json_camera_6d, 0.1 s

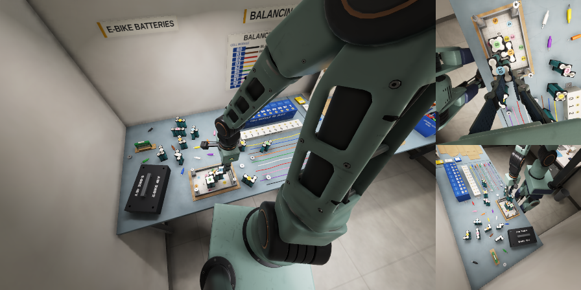R 33 93 657, -1 55 83, -26 -81 53, 19. Base. Camera 753, 0 -56 -83
{"arm": {"position": [0.033, 0.093, 0.657], "rotation": [-0.966, 0.211, -0.146, -0.257, -0.806, 0.533], "gripper": 0.019}, "base": [0.000, 0.000, 0.000]}

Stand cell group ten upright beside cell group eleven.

{"arm": {"position": [0.033, 0.096, 0.660], "rotation": [-0.966, 0.210, -0.147, -0.257, -0.806, 0.533], "gripper": 0.009}, "base": [0.000, 0.000, 0.000]}
